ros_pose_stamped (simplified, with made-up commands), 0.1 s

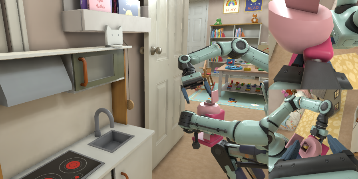R 217 301 193, -65 44 -62, 72 63 -30, 94. L 150 283 44, -6 -89 -46, -100 7 0, 49. Camera -236 1169 464, 69 -68 -24, -71 -71 -2
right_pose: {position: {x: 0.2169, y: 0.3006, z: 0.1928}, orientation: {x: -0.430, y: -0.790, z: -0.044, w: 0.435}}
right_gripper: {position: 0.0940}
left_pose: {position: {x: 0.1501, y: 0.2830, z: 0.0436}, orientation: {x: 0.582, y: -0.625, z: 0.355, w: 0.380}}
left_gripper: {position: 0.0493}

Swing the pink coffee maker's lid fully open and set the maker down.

right_pose: {position: {x: 0.2395, y: 0.2850, z: 0.2139}, orientation: {x: -0.430, y: -0.790, z: -0.044, w: 0.434}}
left_pose: {position: {x: 0.1541, y: 0.2886, z: 0.0456}, orientation: {x: 0.590, y: -0.618, z: 0.360, w: 0.375}}
left_gripper: {position: 0.0392}
